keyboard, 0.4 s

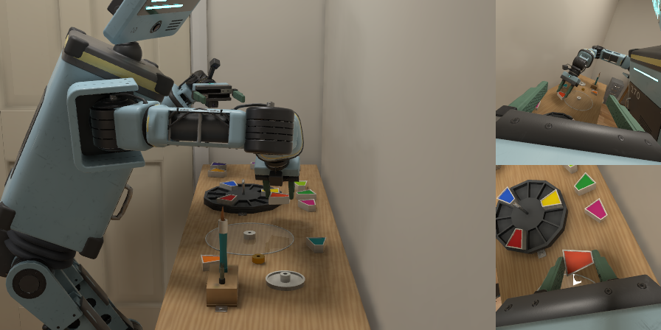R 83 541 1740, 9 85 52, 99 0 -17, 51. L -73 333 2000, 37 7 -93, -93 -3 -38, 110. Base. Camera 621, 0 26 97, 100 0 0

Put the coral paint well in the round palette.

R> a30 r3 w33 q32 x13
